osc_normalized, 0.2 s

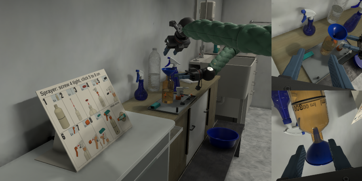R 814 160 166, 71 70 -2, -70 71 -1, 44. L 779 394 342, 57 -51 -64, -67 -74 0, 46. Base. Camera 278 1684 535, 46 -84 -28, -88 -48 0

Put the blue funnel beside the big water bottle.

[-0.001, -0.002, 0.002, 0.000, 0.000, 0.000, 0.19, -0.003, -0.002, 0.003, 0.000, 0.000, 0.000, 0.16, 0.000, 0.000, 0.000]
